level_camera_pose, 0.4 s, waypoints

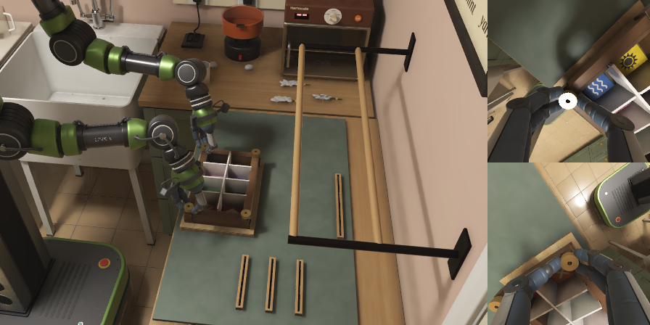R -137 1007 882, -3 100 3, -81 -5 59, 17, tips 0 -18 145, 12 16 146, -12 16 146. L -107 1007 1119, -2 100 4, 53 5 -85, 17, tips 0 18 145, 12 -16 146, -12 -16 146. Base. Camera 1091, 0 69 72, 100 -1 0
R466752470497600503419495559017t500500500i500500500m500500500 L473752530498600504553505415017t500500500i500500500m500500500 B500500500

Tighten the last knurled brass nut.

R465751470500600504505496600001t500512496i500491497m500494498 L473752530502600504458504409002t500489496i500507498m500506498
